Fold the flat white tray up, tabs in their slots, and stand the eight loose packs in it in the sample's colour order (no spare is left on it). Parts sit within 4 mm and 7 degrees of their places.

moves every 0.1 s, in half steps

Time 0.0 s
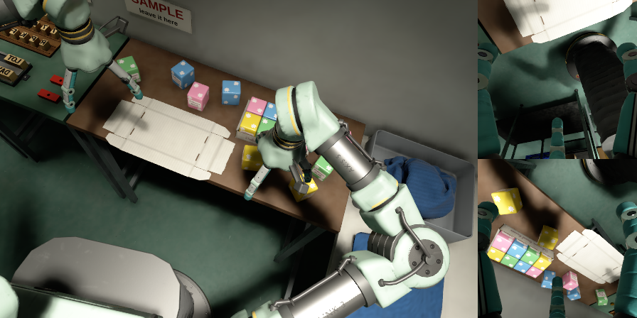C564 R537660325500600500402500520142t500418647i571541647m429541647e580620273 L441646366500600500598500480142t500582647i571459647m429459647e378602336

R497498497 L497498497
Rt500508503i497498502m503498502
Rt500537510i482491507m517490507
Rt500569507i462482510m536479510
R499496498t500590489i452477507m546473507
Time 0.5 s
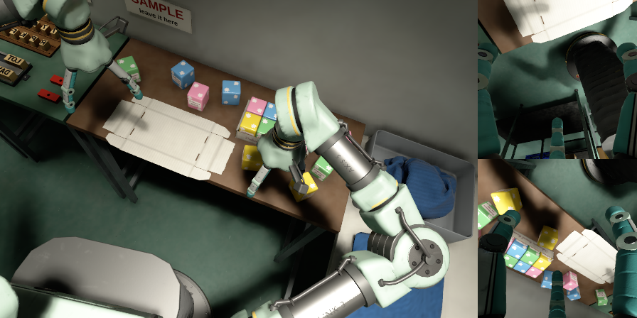C564 R537660325500600500402500520100t500454657i555533653m444532653e580620273 L441646366500600500598500480142t500582647i571459647m429459647e378602336

Rt500577476i457478502m542475502
Rt500544479i473486499m526485499
Ri493497499m507496500
Rt500505495i486492495m514491495
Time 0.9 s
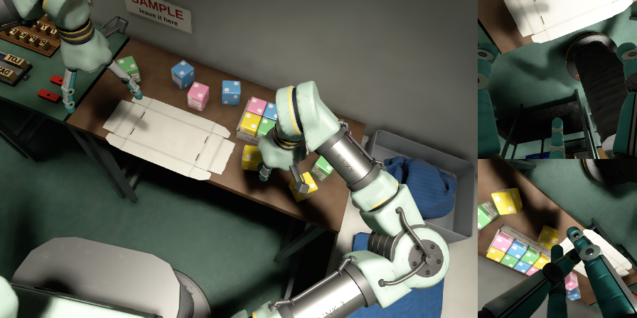C564 R538660325500600500402500520030t500528635i515514656m482510656e581620273 L441646366500600500598500480142t500582647i571459647m429459647e378602336

Rt500496501i455470461m550471455
Rt500482504i452467400m550472394
Rt500473505i491492372m511499374
Rt500474505i505507384m486522393
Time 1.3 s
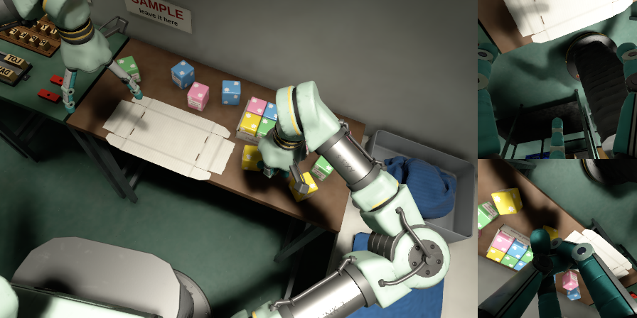C564 R538660325500600500402500520036t500532621i488487627m514475609e581620273 L441646366500600500598500480142t500582647i571459647m429459647e378602336

Rt500469515i510513396m486526414
Rt500471521m484524414
Rt500468527m486523416
Rt500467530m483524415
Rt500468530i512511400m485524416
Ri513511400m485523417
Rm484522417
Rt500468531i513511401m481524416
Rm483523416
Rm483522417
Rt500468530i514511402m482522417
Rt500469530m479523416
Rt500469529m481523417 Lt500499500i499501500m501501500
R493502499501492502500m481522417 L503502490502502499500t500491500i492505500m508505500
R487512499502478504500t500472527i515510403m480521417 L507512480504504498500t500488500i490506500m510506500
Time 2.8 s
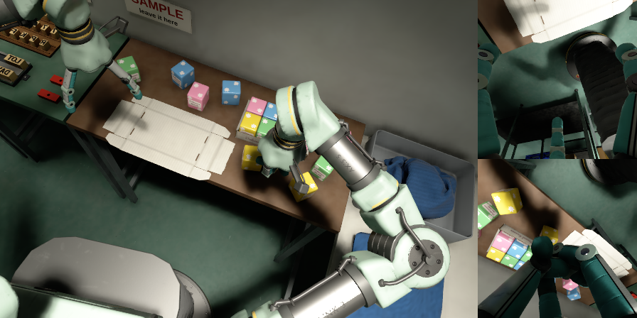C564 R537660325500600500402500520037t500534605i485490624m515477605e581620273 L441646366500600500598500480142t500579647i568461647m432461647e378602336

R478526500503456507500t500473526m477523416 L519530458508510499500t500489500i490505500m510505500
R470538501507434512500t500471528i516510404m479522417 L534550430512518497500t500492500i490505500m509505500
R460550503509416516500t500469530m479521418 L547570403516524498500t500494500i490505500m510505500
R454562504512404519500i517509405m477522417 L556584384521528498500t500495500i491506500m510506500
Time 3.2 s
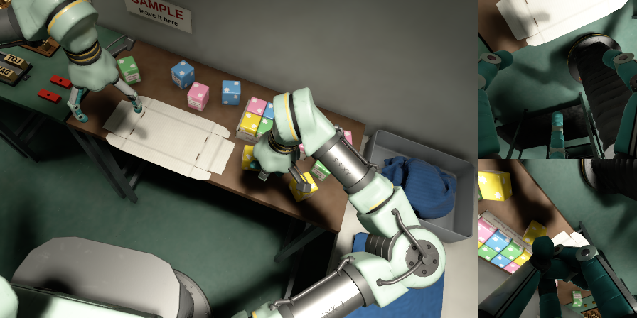C564 R534665325495600501400495493037t500535602i484491623m515478605e581623273 L445653359501600505596501473113t500566647i555468647m445468647e378606338

R450566503514398518500m479522418 L563590373523530497500t500495500i491506500m509506500
R450568503518396518500i518508406m479521418 L565594368523530497500t500493500i490506500m510506500
R450568503522396517500t500468534m477522417 L566596365523532499500t500492500i490506500m510506500
R450568505525398518500i518508407 L566598365523532499500t500492500i490506498m510506498e599554520
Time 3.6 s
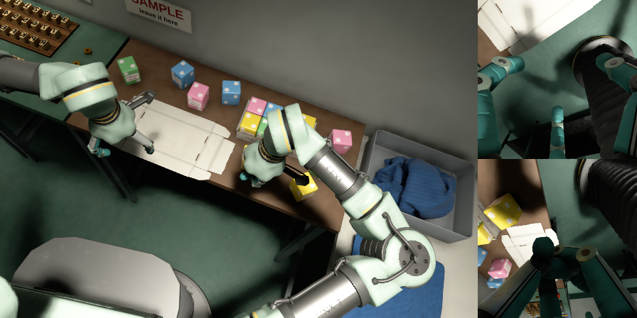C564 R527675326484599503418489444036t500534600i484492623m515478605e582630273 L455666341503599517591504459089t500558647i544475647m456475647e384613341

R450568503527398517500m480521419 L566598365522532502500t500492499i490506493m510506493e621554515
R450566505528398516500i518508407m479520419 L566598365522532502500t500492499i490506489m510506489
R448568504532398515500m477522418 L565594368522530502500t500492500i489506488m511506488
R448568504534400514500m480521419 L561590374523528504500t500488494i496502494m504502494
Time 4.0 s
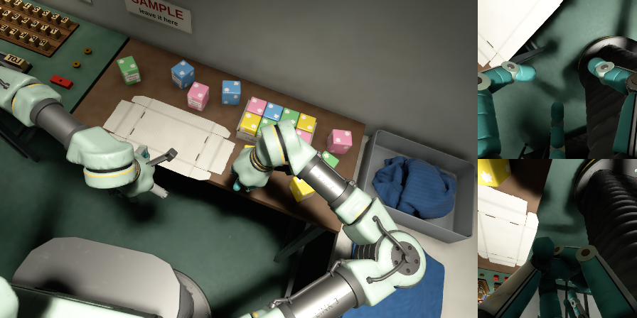C564 R519685327473596505458494409036t500534600i484492623m515478605e582637273 L465681322505596528583511446061t500548646i530483636m470483636e403620343

R448568504538402515500t500468534m479520419 L550576391520524502500t500488491i496502496m504502496
R450564503540404514500t500468535m477522418 L539558415516520502500t500488489
R456556503538414513500t500468534m480521419 L523536445t500490495i496502498m504502498
R463546504532428509500t500468534m479520419 L511520469504508500500t500492499i488507494m511507494
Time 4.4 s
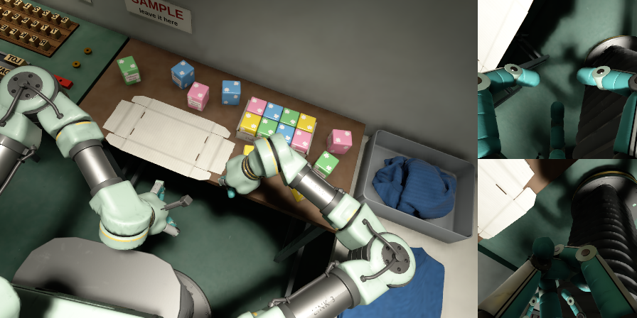C564 R512695328463593508506511401037t500535601i484492623m515478605e582644273 L472691308507593536577518439045t500532636i526485632m474485632e424624339

R473532502524450505500t500469533m477522418 Lt500502501i500500501m500500501
R483518501514470503500m480521419 Lt500501496i503498501m497498501
R491506499t500469531m479520419 Lt500500496
Rt500469532m477522418
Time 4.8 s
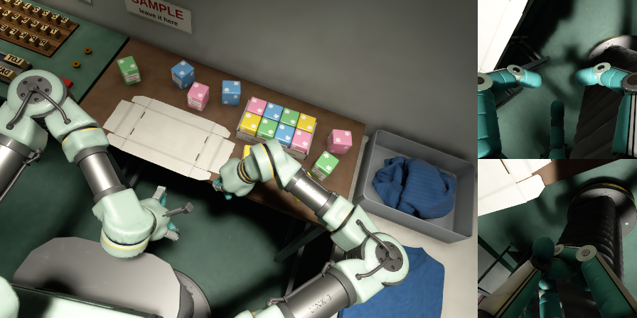C564 R509700329459591508527521406037t500535601i484492622m515479605e581647273 L473693307508593537576519437043t500531633i525486632m475486632e426624338

Rt500470532m480521419
Rt500473530m479520419
Rt500472529m477522418
Rm479521419
Ri518508408m477522418 L496496500
R495494498t500471534m479522419 L495494498
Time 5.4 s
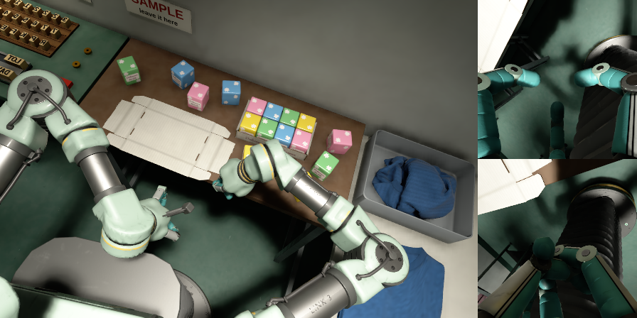C564 R509700329459591508528521406036t500534598i483492622m515479604e581647273 L473693307508593537576519437044t500530633i526485632m474485632e426624338

Rt500472534m479521419
Ri518508408m477522418
R497496497t500471533m479522419
Rm479520419
Rm477522418
Rm479521419
Rm479520420
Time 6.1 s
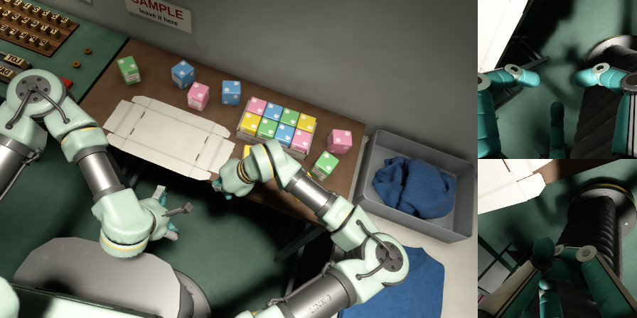C564 R508699329459591508528521406037t500534599i483492622m515479604e581647273 L473692306508593537576519437044t500530633i526485632m474485632e426624338

Rt500471533m477521418 B503505498
Rt500471532m479521420 B509513495
Rt500471533m477522419 B517524491
Rt500472531m479522419 B523534488
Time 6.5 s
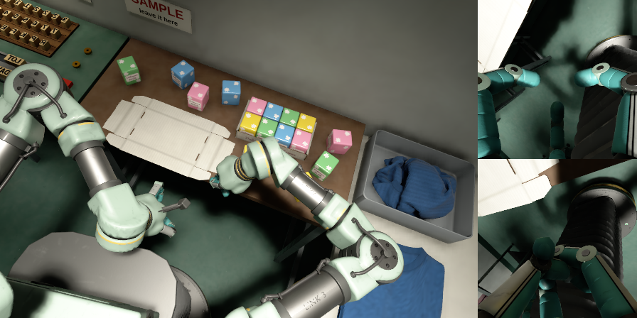C564 R506699332459591509526522406037t500535600i483492622m515479604e578647276 L470692310508593537575519436044t500530633i526485632m474485632e423624342

Rt500473531i518508408m479521420 L490500507 B529543485
Rt500471531m477522418 B534549482
Rt500470533m479522419 B538554480
Rt500469532m479520420 B540558478
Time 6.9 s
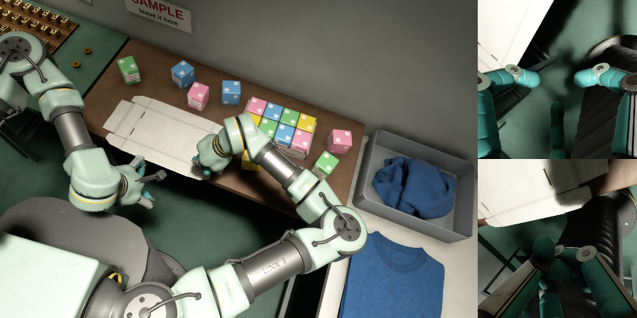C564 R493699347460591511521521405037t500535600i483492622m515479604e564647286 L456692328510593536571518433044t500530633i526485632m474485632e412624360

Ri518508408m476522418 B542560478
Rm479521419 B542559478
Rt500473531m479520420 B540557479
Rt500473532m477522419 B537553480
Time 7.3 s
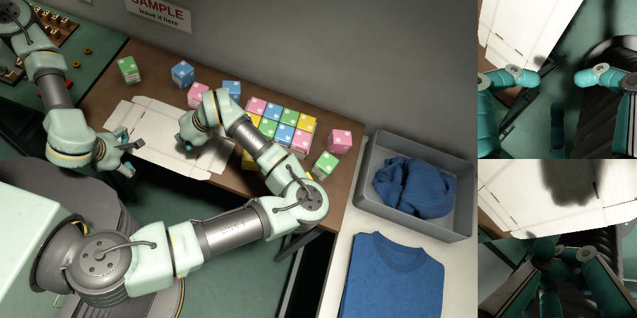C564 R481699365460591513516521403036t500534598i483492622m515479604e548647299 L442692348512593535567518428044t500530633i526485632m474485632e401624382

Rm479521420 B533548482
Rm477522419 B528540485
Rm479522419 B521532488
Rm479521420 B515522492
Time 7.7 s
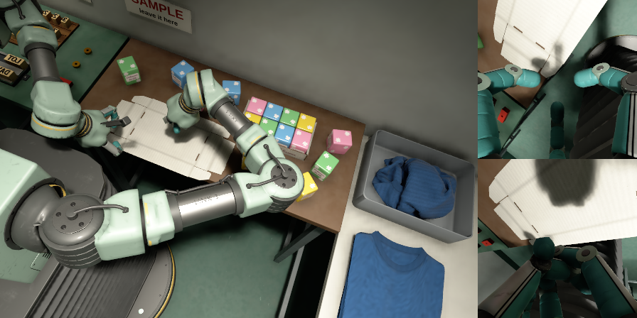C564 R473699377461591515512521403036t500534598i483492622m515479604e537647309 L434692362514593535564518426044t500530633i526485632m474485632e394624399

Rt500473532m477522419 B508512496
Rm479522419
Rt500473532m479521420
Rm477522419
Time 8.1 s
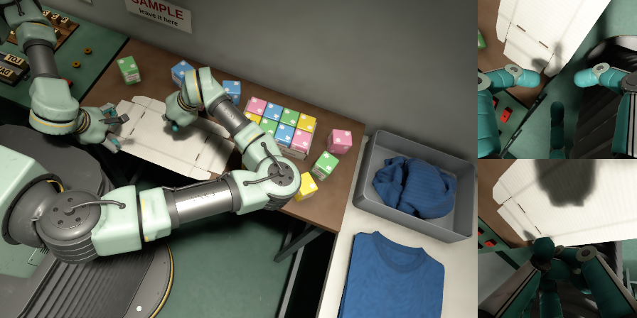C564 R473699378461591515511521403037t500534599i483492622m515479604e535647311 L433692362514593535564519425044t500530633i526485632m474485632e393624402

Rm479521419
Rt500473532m479520420
R493498504500500500500t500469534m477522419
Rt500467534m479521420
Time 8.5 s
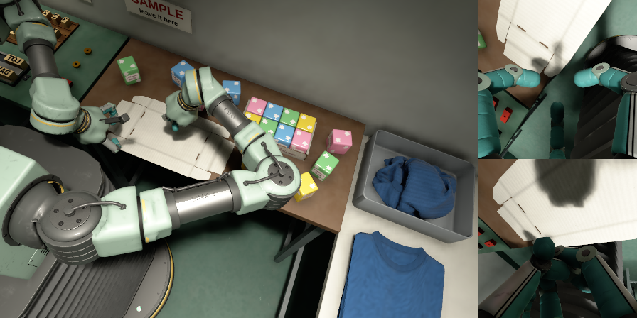C564 R472699379461591515511521403037t500535600i483492622m515479604e535647311 L433692363514593535564518425044t500530633i526485632m474485632e392624402

Rt500472530m477522419
Rm479522419
Rt500467534m479521420
Rt500469535m477522419
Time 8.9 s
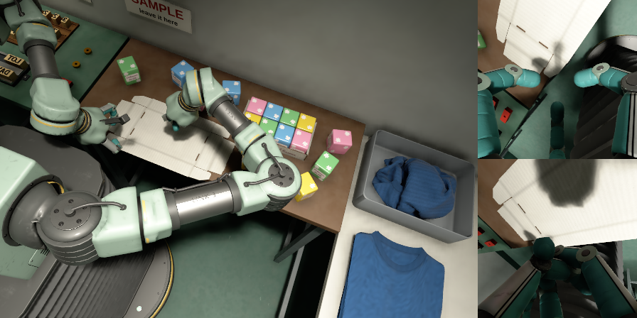C564 R473699378460591515511521403036t500534598i483492622m515479604e535647311 L434692362514593535564519425044t500530633i526485632m474485632e393624402

Rm479522419
Rm479521420
Ri517508408m477522419
R499504498i518508408m479521420
R503516501i517508408m479520420
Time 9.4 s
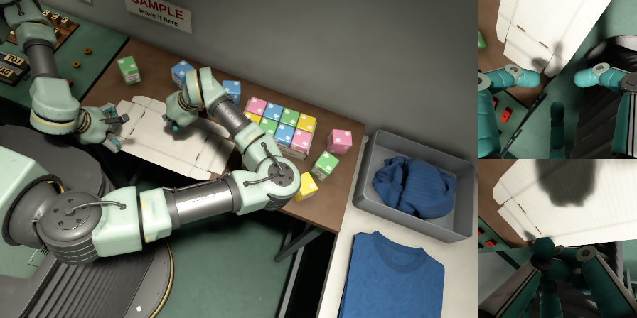C564 R472699378461591515511521403036t500534598i483492622m515479604e535647311 L433692363514593535564519425044t500530633i526485632m474485632e392624402

R507540503i518508408m477522419
R509566504i517508408m479521420
R508588502t500468535i518508408m477522419
R506602501t500468534i517508408m479522420
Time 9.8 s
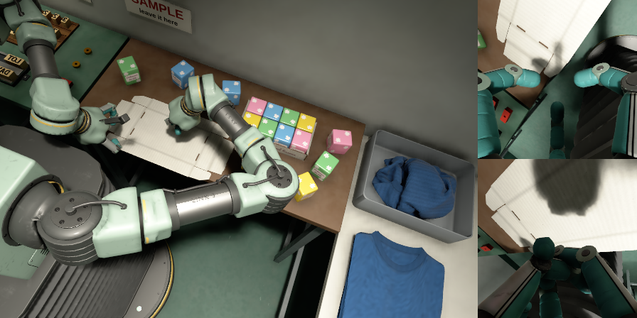C564 R474707379460591515511521403037t500534599i483492622m515479604e534651311 L433692363514593535564519425044t500530633i526485632m474485632e392624402

R504600500t500468535i518508408m479521420
R500588500t500468534i517508408m477522419
R499572498t500469534i518508408m479522419
R499556498t500473530i517508408m479521420
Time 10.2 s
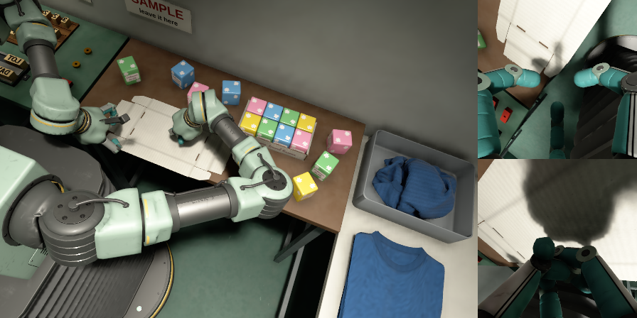C564 R475721379460591515511521403037t500535599i483492622m515479604e533658310 L433692363514593535564519425044t500530633i526485632m474485632e392624402

R498544497t500473531i518508408m477522419
R499538498t500467534i517508408m479521420
R501534497t500473530i518508408m479520420
R501532497m477521419
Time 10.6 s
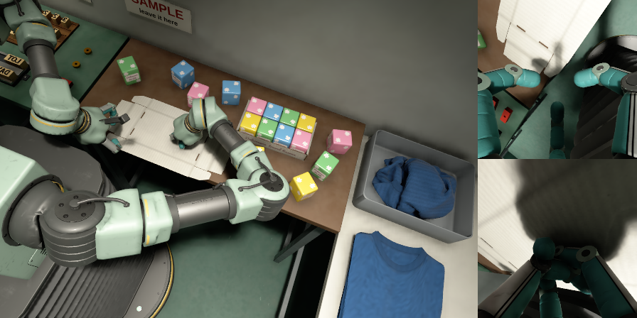C564 R475727379460590515511521403037t500534598i483492622m515479604e532661310 L433692362514593535564519425044t500530633i526485632m474485632e392624402

R501532497t500468536m479521420
Rm477522419
Rm479522420
Ri518508409m479521420
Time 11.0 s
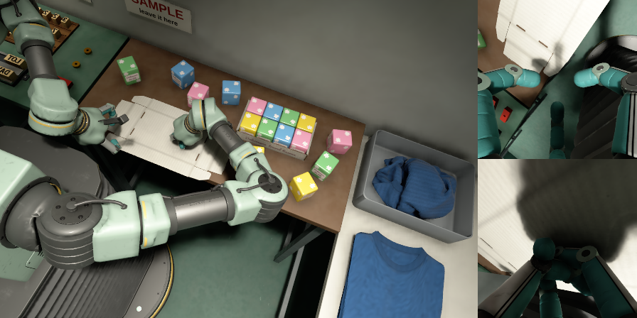C564 R475727379461591516511522403037t500534597i482492621m515479604e532661310 L433692362514593535564519425044t500530633i526485632m474485632e392624402

Rt500468536m477522419
Rt500468537m479522420
Rt500468536m479520420
R492530498t500468537m476522419 L501506502
R481530500t500468536m479521420 L501518502
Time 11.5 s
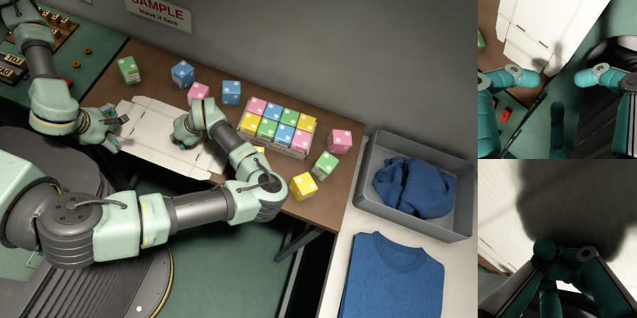C564 R475727379461591516511522403037t500535598i482492621m516479604e532661310 L433693362514593535564519425044t500530633i526485632m474485632e392624402

R466528502t500467537m479520421 L504542502
R449528506t500467535m477521420 L507570503
R433528509t500468536i524512407m479520421 L508594505
R427526508t500472532i525512407m477522420 L506608506e520560490
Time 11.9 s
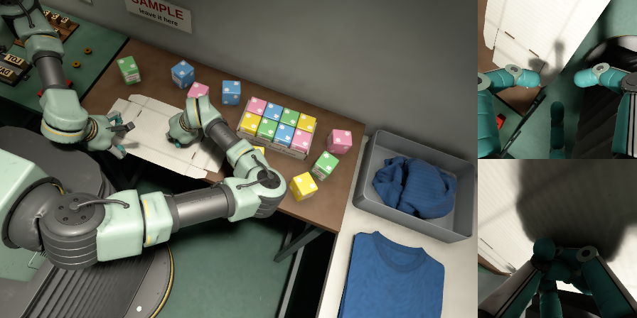C564 R471727381461591517511522403038t500535598i482492621m516479604e531662313 L435703363513593535564519426044t500530633i526485632m474485632e393630402

R423526506t500469535i531517407m479522420 L505600504
R422524504t500470534i535518406m479520421 L504580502
R427524503t500469534i534520406m477521420 L503554501
R431524503t500469533i535519406m479521421
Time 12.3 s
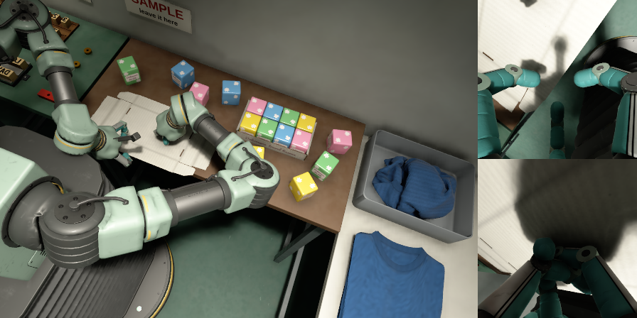C564 R461727383461591516511522403037t500535598i483492621m516479603e528664319 L436715363513593535564519426044t500530633i526485632m474485632e396637401

R446524501i534520406m479520421
R465526496t500472533i532519406m477521420
R481528493t500472534i522512407m479521421 L497500499
R492530491i529516406m479519421
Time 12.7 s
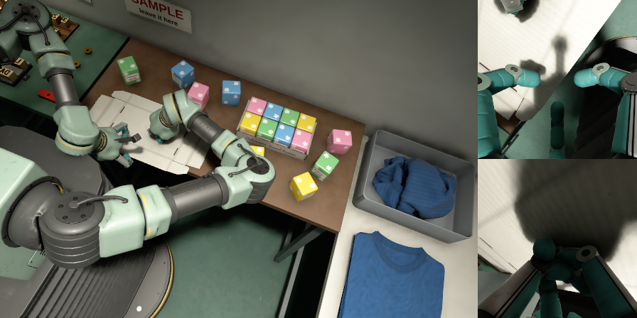C564 R457727383461591517511522403037t500534596i483492621m516479603e526665322 L436716363514593535564519425044t500530633i526485632m474485632e396639401

R495532492i533519407m477521420
Ri534519406m479520421
Ri534520406m477521420
Rm479521421
Rt500472534i534521406m479520421
Rm477521420
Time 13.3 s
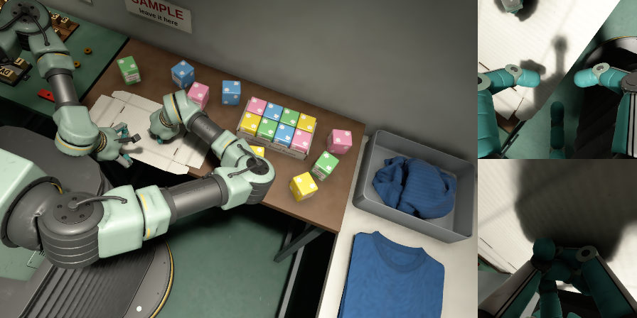C564 R458727383461591517511523403038t500535598i482492621m516479603e526665321 L436716363514593535564519425044t500530633i526485632m474485632e396639400

Rt500472534i533522406m479521421
Ri533521406m479520421
R495530492t500472533i533522406m477521420
Rt500469534m479521421 L501498502
Rt500473532i532523407m479519421
Rt500474531m477520420
Rm480519422
R495530492m478520421
Rt500475531i532524407m480519422
Rt500470536m480518422
R495532492494500501500m478520421 L498502501
R496532490489498505500t500470536i531525407m480520421 L498510501502500499500
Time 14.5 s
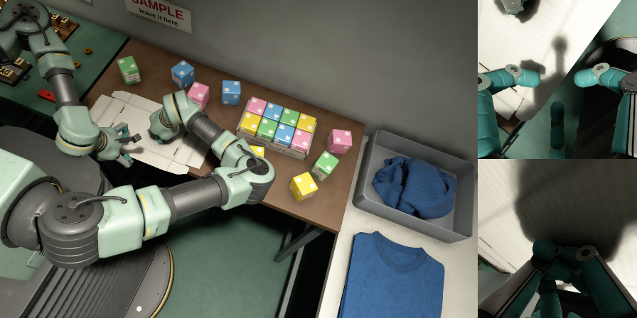C564 R457727383461591516511522403037t500534597i483491621m516479603e526665321 L436716363514593535564519425044t500530633i526485632m474485632e396639400

R495534489481496507500m480519422 L499522503
R497536488476496510500m478520421 L498536504505500497500
R496536486474496511500t500469534m480520422 L498546504506500499500
R496536486479496508500t500469535i531526407m481519423 L499550506
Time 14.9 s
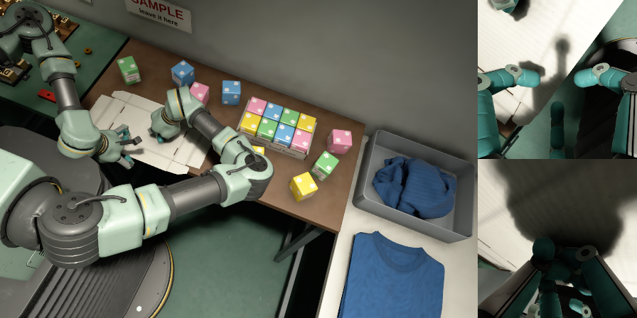C564 R457727383458590508513515402038t500534597i483491621m516479603e525665323 L436720364515592537564519426044t500530633i526485632m474485632e397641400

Rt500469534m478521422 L500548507
Rm480521423 L503538512
Rt500468533m481520424 L503526517
Rt500468534i531527408m479522423 L506512520497500499500
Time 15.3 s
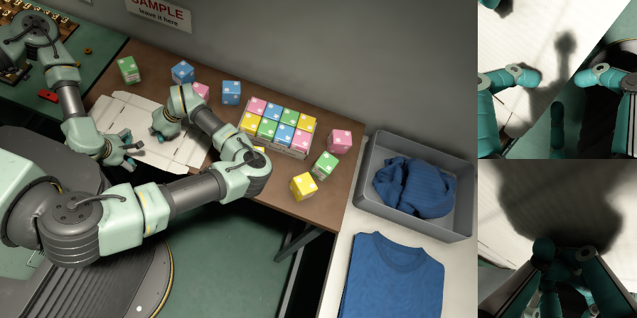C564 R457727383456590504514511402038t500534596i482491621m516479603e524665325 L436727365515591538564520426044t500530633i526485632m474485632e397646399

Rt500468533i530527408m481522424 L507500522496500500500
Rt500468535m482521425 L506490517490500504500
Rt500468534m480522424 L504482514486500504500
L505474511480500506500
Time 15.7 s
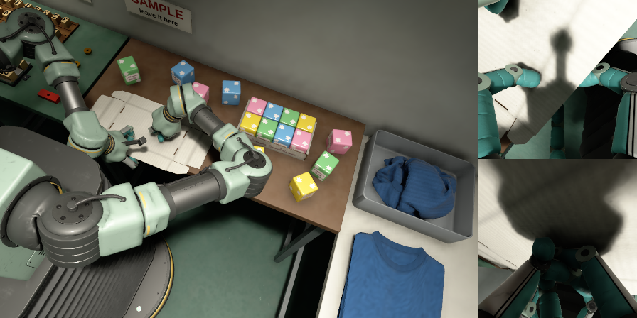C564 R457727383456590504514511402038t500534595i482491621m516478603e524665325 L437727368513593535564519425044t500530633i526485632m473485632e394646401

Rt500469532m483521426 L504470510476500503500m501500500
Rt500474530m481522425 L504468514474500504500
Rt500471534 L505466516473500503500t500501500i499501500m502500500
Rt500471535m484521426 L507466519471500502500t500497499i495503498m506502498
